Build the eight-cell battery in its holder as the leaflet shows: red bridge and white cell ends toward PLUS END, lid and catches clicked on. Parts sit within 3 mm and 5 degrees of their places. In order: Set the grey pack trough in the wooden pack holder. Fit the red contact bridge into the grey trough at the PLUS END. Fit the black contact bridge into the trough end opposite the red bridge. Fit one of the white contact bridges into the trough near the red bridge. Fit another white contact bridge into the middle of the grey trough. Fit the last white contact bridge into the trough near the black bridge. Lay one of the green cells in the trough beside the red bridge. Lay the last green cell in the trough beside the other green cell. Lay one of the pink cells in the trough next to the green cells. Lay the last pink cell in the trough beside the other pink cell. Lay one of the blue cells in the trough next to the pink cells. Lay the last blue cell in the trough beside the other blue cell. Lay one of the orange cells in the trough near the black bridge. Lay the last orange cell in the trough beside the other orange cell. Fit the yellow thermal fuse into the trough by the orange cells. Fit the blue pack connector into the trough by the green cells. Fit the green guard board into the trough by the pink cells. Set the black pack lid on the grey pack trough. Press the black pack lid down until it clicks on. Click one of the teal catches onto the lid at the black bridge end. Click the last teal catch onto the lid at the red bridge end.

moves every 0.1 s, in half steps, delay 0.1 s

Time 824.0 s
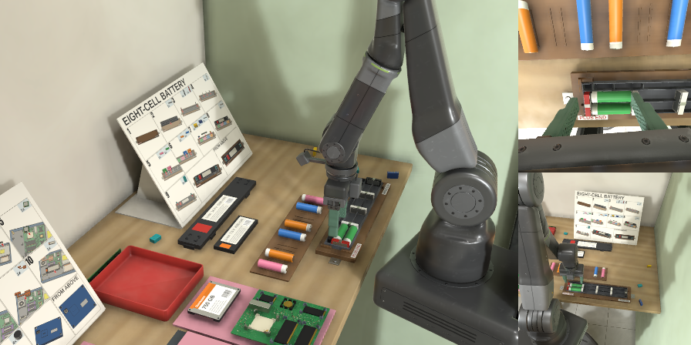C529 R544697545500600500531500595072e562551521

R442488461500430500500
R440492459500426500500
R440494461498426500507
R442496463498426500500
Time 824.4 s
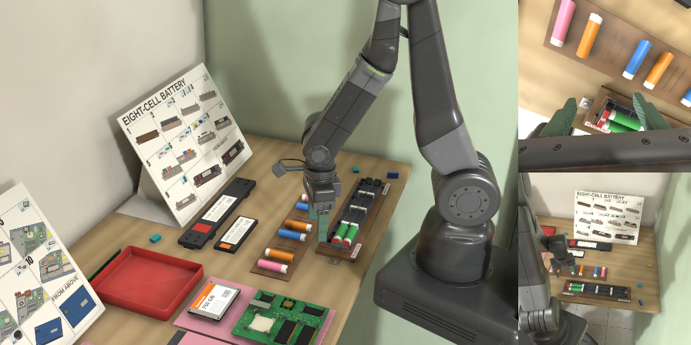C529 R532694536500600501480499598077e561551515

R442500463500426500500
R442502461500426500500
R444504461498430500500
R447508465498438502500
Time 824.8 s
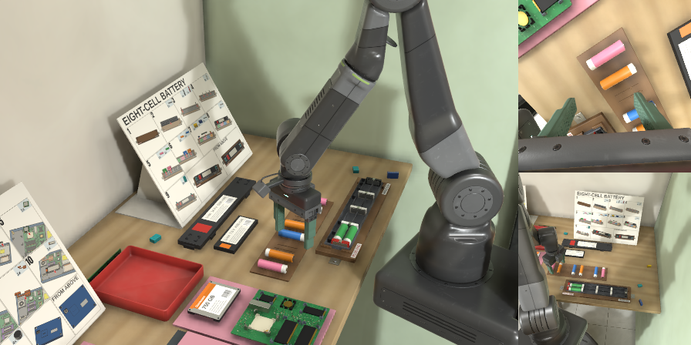C529 R518694528501600501430500571079e555553510

R457512472500454502500
R472514480500472500500
R485510489500486500500
R496504496
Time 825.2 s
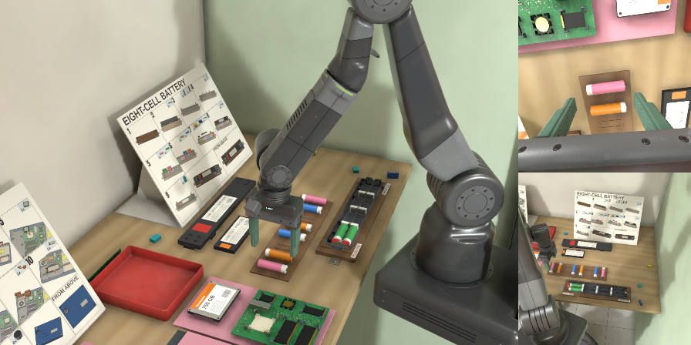C529 R509697521500600500409500542079e549556507

hold
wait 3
R502498502
hold
hold
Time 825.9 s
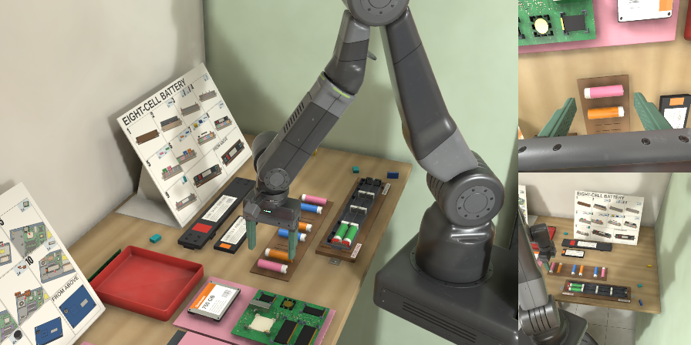C529 R508697521500600500408500540079e548556506

hold
R504510502
R506520501498498500500
R504526502
R502528502
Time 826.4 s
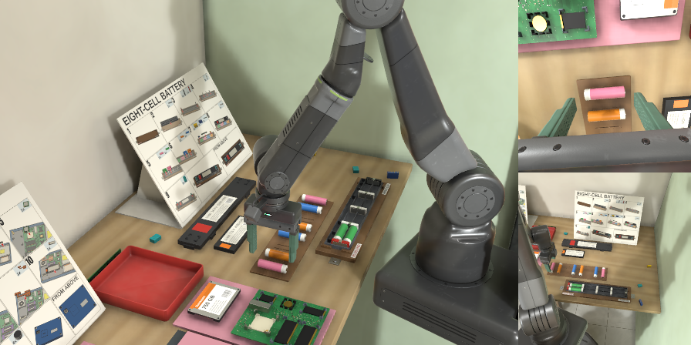C529 R508700521500600500408500539079e546558507

R502524500
R502518500
hold
hold
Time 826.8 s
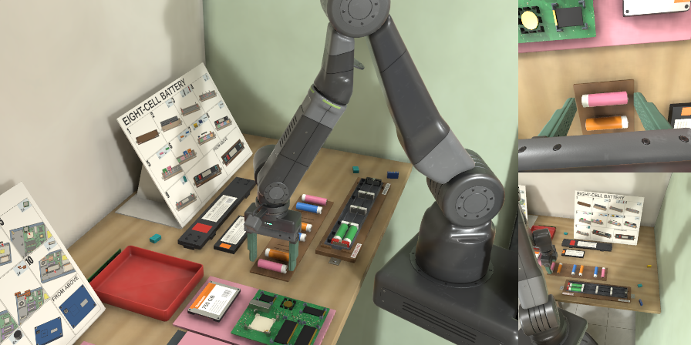C529 R508705521500600500408500539079e541561506

R502498502500500502476
hold
R502500500
hold
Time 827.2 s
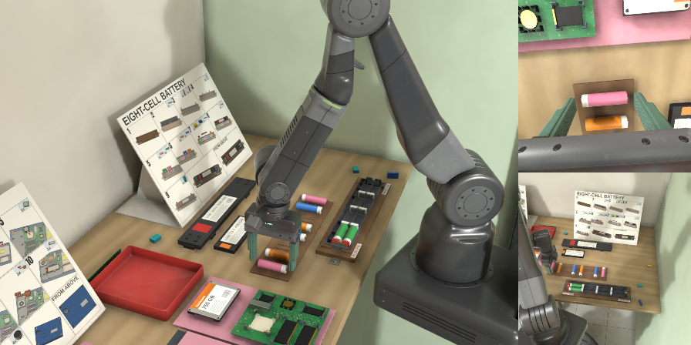C529 R508705521500600500408500539070e540561506

hold
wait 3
R502486500
R504470502500502500500
R515458511500506500500
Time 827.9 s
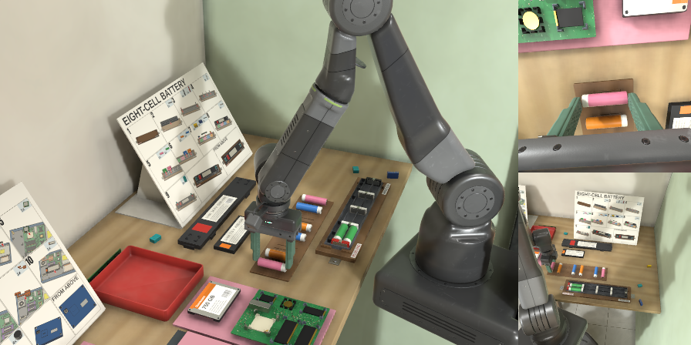C529 R508703521499600500408500539064e542560506

R532456523500514500500
R552462542500532500500
R567472554500550500500
R573482558500562498500
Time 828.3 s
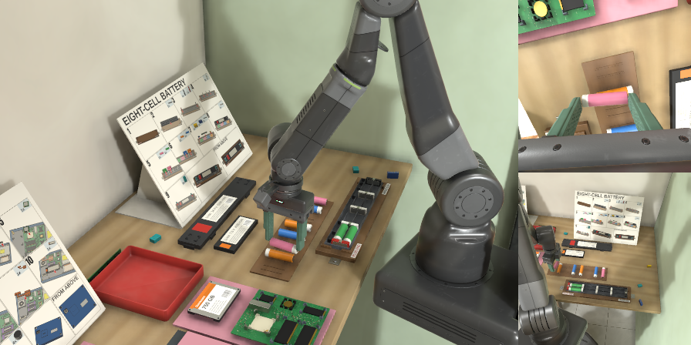C529 R517695528499600500417500555064e553554510

R575486557500568498500
R573490558502570500500
R573494556502570500500
R571498556500570498500
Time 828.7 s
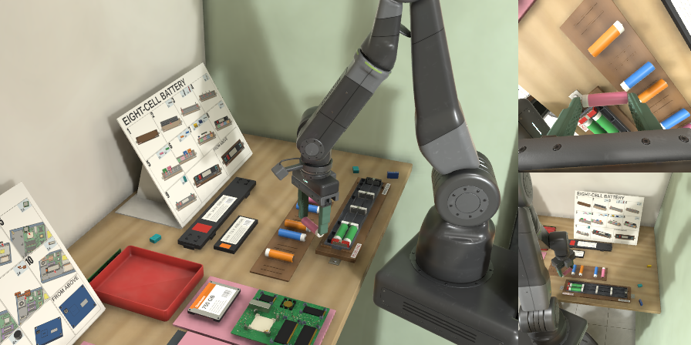C529 R533692540499600500456500590064e563550516

R571500558500570498500
R573504558502570498500
R573506558502568500500
R569510554502560500500
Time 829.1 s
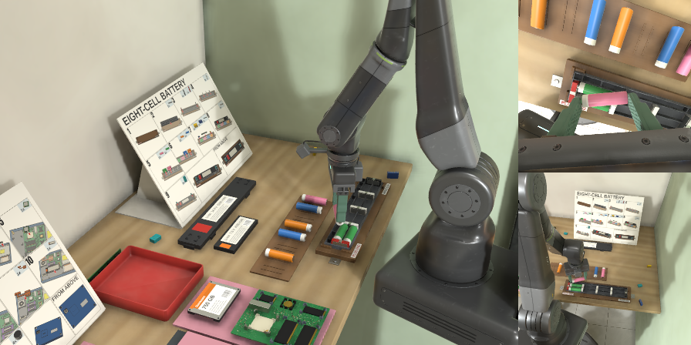C529 R549693553500600499508501600064e569549523

R563514549502550498500
R543520534502532498500
R524524520500516500500
R511516507500506500500
